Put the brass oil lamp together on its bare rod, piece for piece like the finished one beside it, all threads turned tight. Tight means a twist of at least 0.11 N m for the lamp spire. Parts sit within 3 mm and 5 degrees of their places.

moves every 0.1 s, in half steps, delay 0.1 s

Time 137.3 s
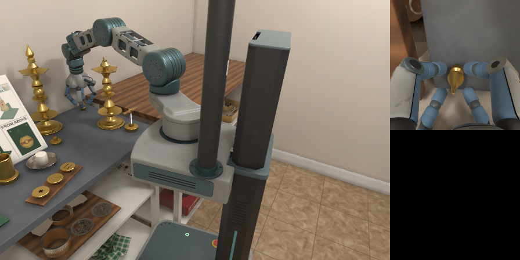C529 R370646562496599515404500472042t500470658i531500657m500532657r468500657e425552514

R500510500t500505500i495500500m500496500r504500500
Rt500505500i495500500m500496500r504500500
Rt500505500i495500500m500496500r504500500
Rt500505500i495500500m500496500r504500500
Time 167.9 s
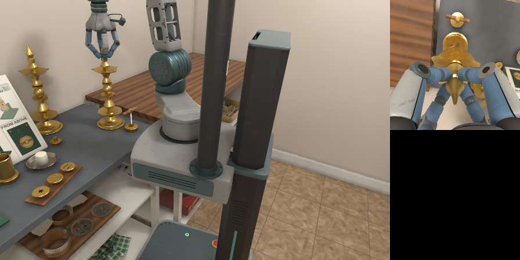C529 R413575530500600500403500475019t500481656i519500657m500520657r481500657e472504488

R499500502500612500500
R499500502500614500500e494498493
R499500502500614500500
R499500502500614500500
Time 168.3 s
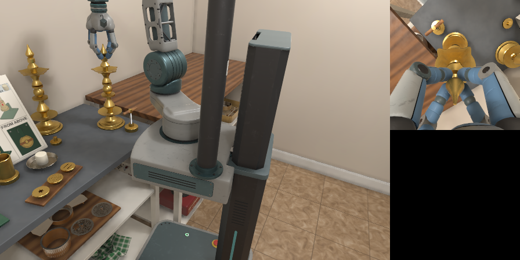C529 R413575530500600500417500555019t500481656i519500657m500520657r481500657e470504486

R499500502500614500500
R500500500500612500500
R500500500502612501500
R500502500502614501500
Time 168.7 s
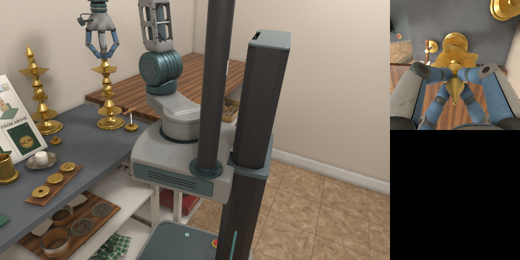C529 R413575530500600500485500599019t500481656i519500657m500520657r481500657e467503483

R500500500500614500500
R499500502500614500500e489500491
R500502500500614500500
R500500500500612500500
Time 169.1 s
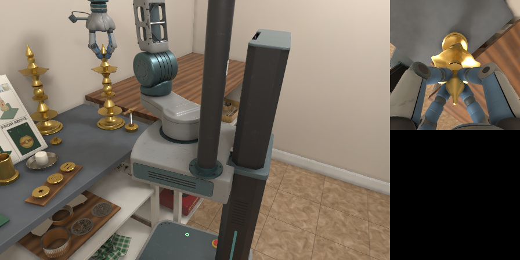C529 R413575530500600500564500577019t500481656i518500657m500520657r481500657e465503480

R500500500500612500500
R500502500500614500500
R500500500500614500500
R500500500500612500500
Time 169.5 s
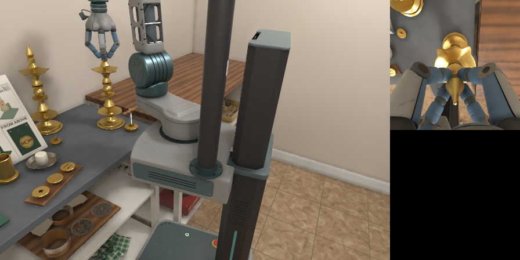C529 R413575530500600500599500515019t500481656i518500657m500520657r481500657e462503477

R500502500500604500500
R500500500500566500500
R500500500500526500500
Rt500507496i485500492m500486493r514500493
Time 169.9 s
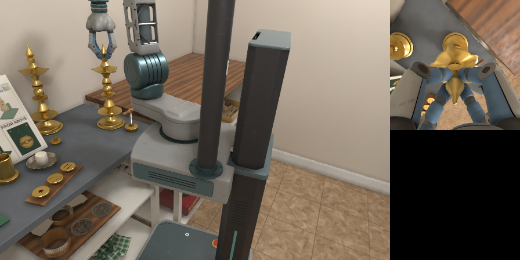C529 R413575530500600500585500447019t500481656i518500657m500520657r481500657e459503475

Rt500506497i488500494m500489494r511500494
Rt500504498i491500496m500492496r508500496
R500500500500498500500t500502500i497500499m500497499r503500499
R500500500500490500500t500499500i501500500m500501500r499500500e506500507
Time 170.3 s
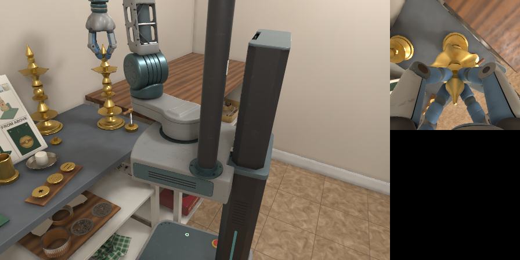C529 R413575530500600500585500447021t500480656i519500657m500520657r480500657e459503475

R500500500500452500500t500497500i503500500m500503500r497500500e511500511
R500502500500412500500t500495500i504500500m500504500r495500500
R500502500500392500500
R500500500500388500500t500498500m500502500r498500500
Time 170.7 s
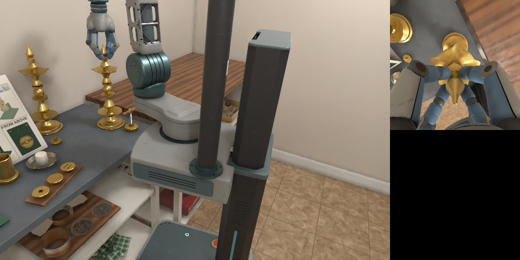C529 R413575530500600500600500498029t500476657i523500658m500524657r476500657e462503477

R500500500500388500500t500499500i503500500m500502500r498500500
R500500500500388500500t500499500
R500500500500386500500t500498501i503500500e518500518
R500500500500386500500
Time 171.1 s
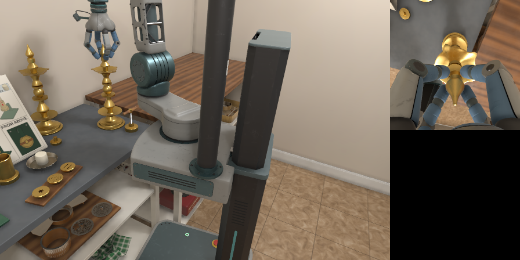C529 R413575530500600500569500573032t500474657i526500658m500526657r474500657e465503480

R500500500500388500500
R500500500500388500500r499500501
R500498500498386499500
R500498500498386499500
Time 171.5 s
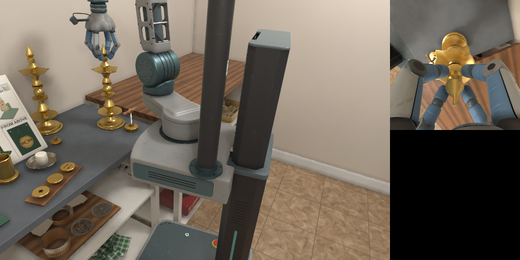C529 R413575530500600500492500600033t500473658i527500658m500526657r473500658e467504483

R500500500500388500500
R500502500500388500500
R500500500500388500500
R500500500500386500500e514502519
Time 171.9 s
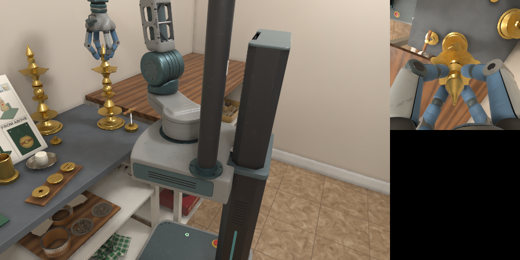C529 R413575530500600500421500562033t500473658i527500658m500526657r473500658e470504486

R500500500500386500500
R502500501500388500500
R500500500500388500500
R498500499500386500500
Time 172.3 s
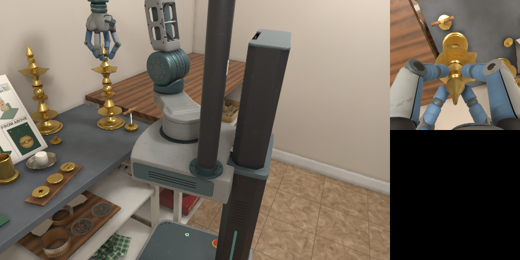C529 R413575530500600500400500493033t500473658i527500658m500526657r473500658e472504488

R500500500500386500500
R500500500500388500500
R500498500500388500500
R500498500500386500500
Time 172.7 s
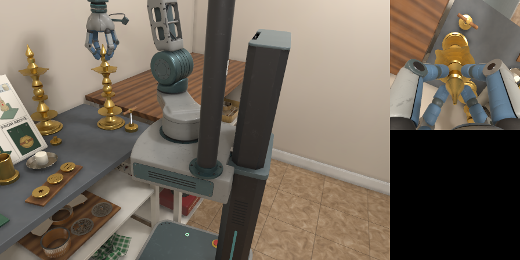C529 R413575530500600500447500415033t500473658i527500658m500526657r473500658e473505491

R500500500500386500500
R500502500500388500500
R500500500500388500500
R500500500500394500500
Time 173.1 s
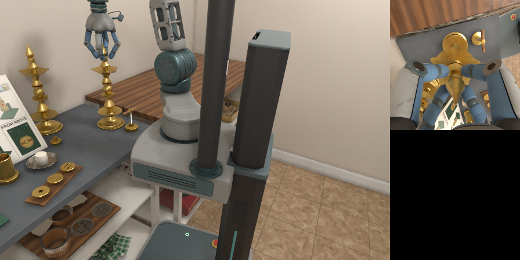C529 R413575530500600500527500404033t500473658i527500658m500526657r473500658e474505492

R500500500500432500500
hold
hold
hold
